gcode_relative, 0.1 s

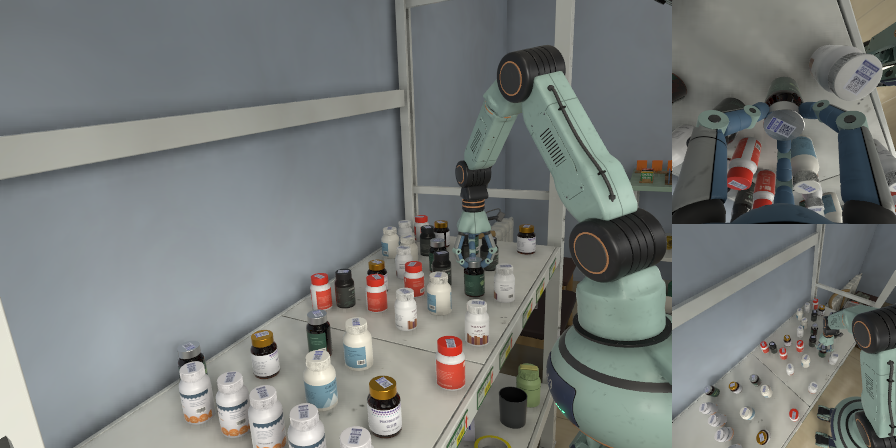R 165 -409 100, 0 1 -100, 7 100 1, 39, tips 0 -27 146, 24 14 145, -24 14 145. Base. Camera 394 895 601, 11 -96 -27, -99 -9 -8

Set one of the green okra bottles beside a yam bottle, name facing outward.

G91 G1 X0.0 Y0.0 Z-1.0 A0.0 B0.0 C0.0 S26.4
M100 (thumb) 0.0 -5.1 1.0
M100 (index) 7.0 3.1 2.0
M100 (middle) -7.1 3.0 2.0
